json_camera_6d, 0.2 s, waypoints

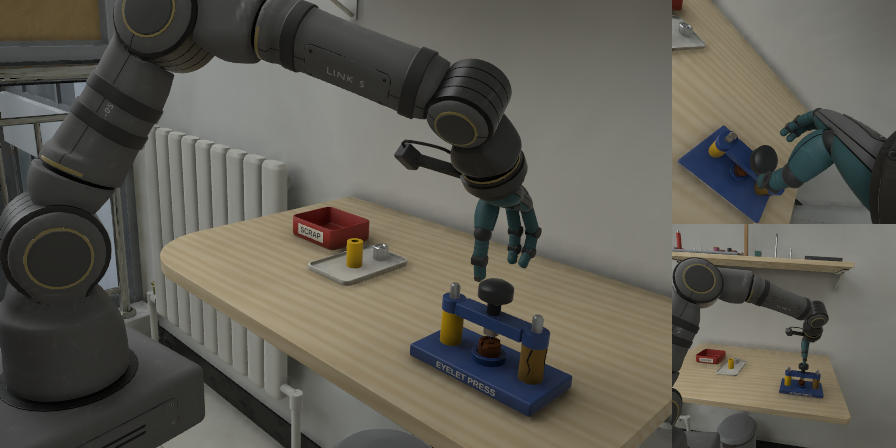R 185 45 715, -3 95 32, 74 -19 65, 60, tips 13 3 104, 18 75 106, 3 76 105. Base. Camera 1255, 2 -95 -32
{"arm": {"position": [0.185, 0.045, 0.715], "rotation": [-0.675, -0.252, 0.693, 0.737, -0.195, 0.647], "gripper": 0.060, "thumb": [0.013, 0.003, 0.104], "index": [0.018, 0.075, 0.106], "middle": [0.003, 0.076, 0.105]}, "base": [0.000, 0.000, 0.000]}

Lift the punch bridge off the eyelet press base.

{"arm": {"position": [0.184, 0.052, 0.717], "rotation": [-0.669, -0.246, 0.702, 0.743, -0.194, 0.641], "gripper": 0.053, "thumb": [0.013, 0.009, 0.104], "index": [0.018, 0.072, 0.106], "middle": [0.003, 0.071, 0.105]}, "base": [0.000, 0.000, 0.000]}
